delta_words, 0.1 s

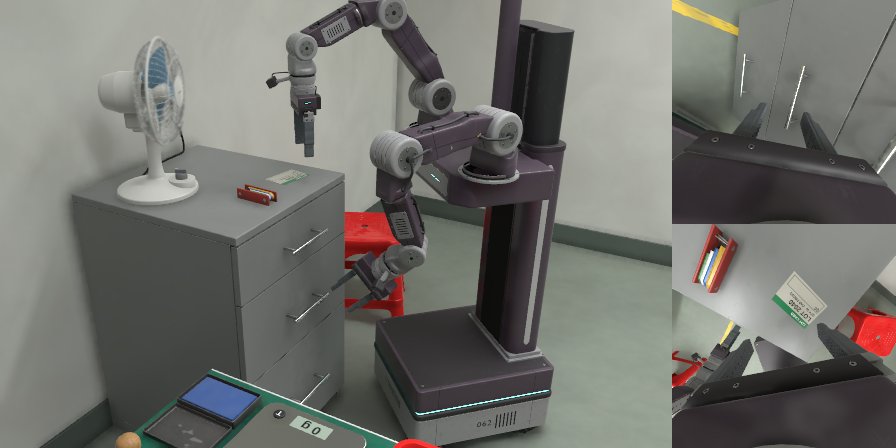R -88 533 1699, 0 100 0, -25 0 97, 110. L 19 875 1480, -62 70 35, -61 -71 35, 60. Camera 1024, 0 41 91, 100 0 0

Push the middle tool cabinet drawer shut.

done
